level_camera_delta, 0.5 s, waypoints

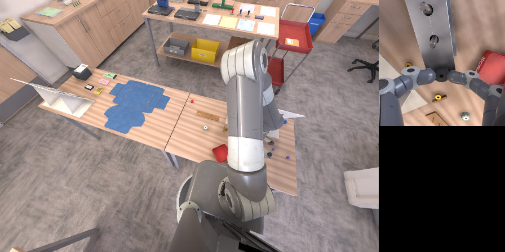R 396 807 323, 0 100 0, -79 0 -61, 18, tips 0 -22 157, 30 111 168, 0 19 158, -30 111 167. Base. Camera 1722, 0 88 48, 100 0 0

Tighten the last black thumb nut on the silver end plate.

R500500501500575500503t500498499i500502499m500502500r500501499 B500500500
